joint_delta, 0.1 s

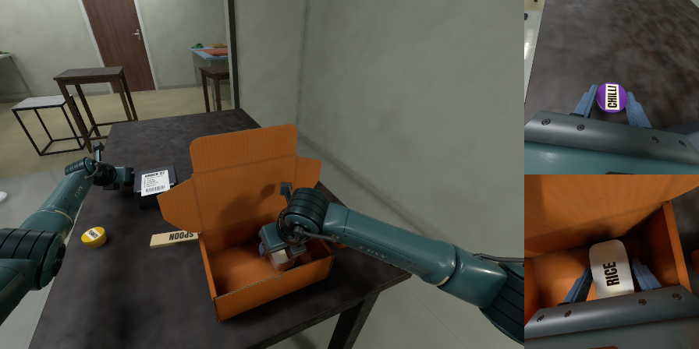R joints 65 16 -76 99 -132 82 46, 482 38 30, 37 22 -90, 52 -85 1, 69. L joints 57 35 -7 28 -136 40 -25, 695 585 23, 77 16 -62, 20 -98 1, 49. Torso joints 245. Base. Head 10 33. Camera 117 15 473, 82 14 -55, 17 -99 0

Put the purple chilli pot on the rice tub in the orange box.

R525505521528528536507500 L482521492579483549557498 B500500500
